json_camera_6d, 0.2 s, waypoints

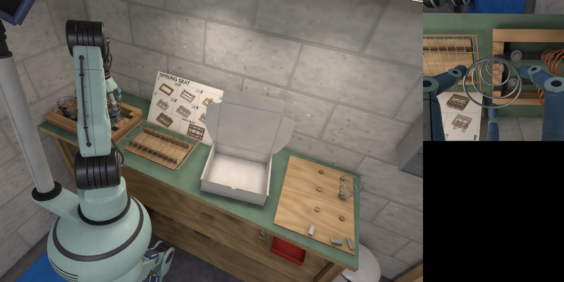R -488 -176 1212, -7 74 67, -58 -58 58, 87, tips 0 -54 146, 44 25 146, -43 24 146. Base. Camera 1715, 7 -74 -67
{"arm": {"position": [-0.488, -0.176, 1.212], "rotation": [-0.814, 0.350, -0.463, -0.576, -0.580, 0.575], "gripper": 0.087, "thumb": [0.000, -0.054, 0.146], "index": [0.044, 0.025, 0.146], "middle": [-0.043, 0.024, 0.146]}, "base": [0.000, 0.000, 0.000]}

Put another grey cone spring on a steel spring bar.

{"arm": {"position": [-0.488, -0.176, 1.212], "rotation": [-0.814, 0.350, -0.463, -0.576, -0.580, 0.575], "gripper": 0.072, "thumb": [0.000, -0.052, 0.146], "index": [0.040, 0.023, 0.146], "middle": [-0.039, 0.022, 0.146]}, "base": [0.000, 0.008, 0.000]}
